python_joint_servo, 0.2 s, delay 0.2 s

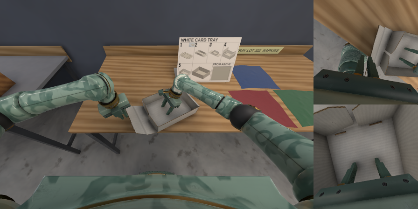R joints 59 17 -66 69 102 -96 -45, 496 -56 18, -16 32 -94, 89 46 0, 53. L joints 69 48 -75 126 103 -106 135, 384 158 133, 6 -12 -99, 45 -88 14, 10. Torso joints 344. Base. Head 0 54. Camera 135 0 570, 58 0 -81, 0 -100 0
right.servo_j([1.036, 0.300, -1.157, 1.200, 1.788, -1.677, -0.790])
right.gripper.move(0.053)
left.servo_j([1.197, 0.831, -1.316, 2.193, 1.800, -1.854, 2.364])
left.gripper.move(0.010)
torso.move(0.344)
base.move(0.000, 0.000, 0.000)
head.move(0.001, 0.948)

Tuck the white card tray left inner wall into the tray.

right.servo_j([1.030, 0.296, -1.157, 1.191, 1.777, -1.667, -0.797])
left.servo_j([1.200, 0.826, -1.320, 2.185, 1.805, -1.859, 2.365])
left.gripper.move(0.004)
